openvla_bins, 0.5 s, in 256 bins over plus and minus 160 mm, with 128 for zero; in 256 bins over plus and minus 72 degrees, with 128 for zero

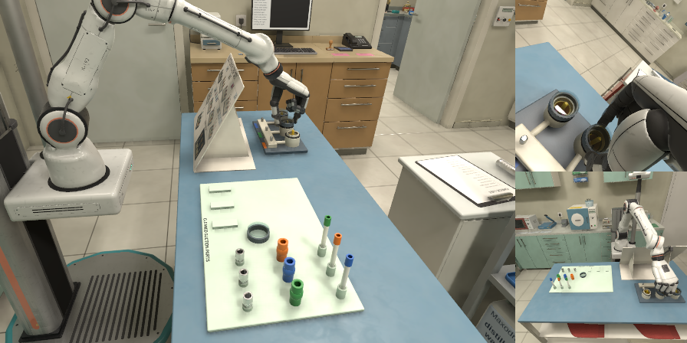R 107 -189 1224, -4 85 52, 91 -19 38, 26, tips 21 34 176, 22 100 178, 9 62 98, -14 57 87, -30 57 79. Base. Camera 541, 4 -85 -52

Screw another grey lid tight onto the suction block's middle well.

129 128 128 126 168 152 21 128 128 128 128 128 128 128 128 124 128 129 124 127 129 125 128 128 128
